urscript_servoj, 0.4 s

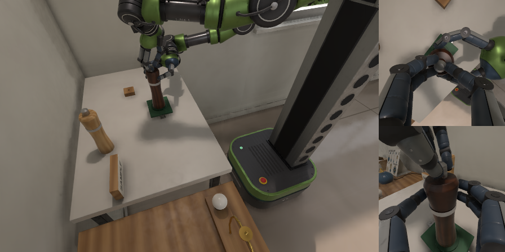R joints 17 18 62 84 -98 -8, 660 -163 165, 74 67 -8, 67 -74 1, 46, tips 0 -32 145, 12 32 147, -12 30 146. L joints -26 54 40 41 -102 61, 660 -160 210, 14 -19 -97, -83 -56 -1, 8, tips 0 12 143, 12 -13 145, -12 -13 145. Torso joints 669. Base. Camera 724 511 564, -20 -66 -73, -95 32 -3
servoj([0.3016, 0.3068, 1.0842, 1.4731, -1.7167, -0.1478]) # right
rq_move(163) # right
set_thumb([0.000, -0.032, 0.145]) # right
set_index([0.012, 0.032, 0.147]) # right
set_middle([-0.012, 0.030, 0.146]) # right
servoj([-0.4577, 0.9502, 0.6913, 0.7157, -1.7753, 1.0668]) # left
rq_move(238) # left
set_thumb([0.000, 0.012, 0.143]) # left
set_index([0.012, -0.013, 0.145]) # left
set_middle([-0.012, -0.013, 0.145]) # left
set_torso([0.669])
set_base([0.000, 0.000, 0.0000])

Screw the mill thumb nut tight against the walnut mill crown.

servoj([0.3083, 0.3339, 1.0443, 1.4611, -1.7621, -0.1643]) # right
rq_move(194) # right
set_thumb([0.000, -0.018, 0.142]) # right
set_index([0.012, 0.019, 0.144]) # right
set_middle([-0.012, 0.019, 0.144]) # right
servoj([-0.4536, 0.9871, 0.6214, 0.7124, -1.7986, 0.9914]) # left
rq_move(255) # left
set_thumb([0.000, -0.012, 0.129]) # left
set_index([0.012, 0.007, 0.135]) # left
set_middle([-0.012, 0.008, 0.135]) # left
set_base([0.000, 0.000, -0.0003])
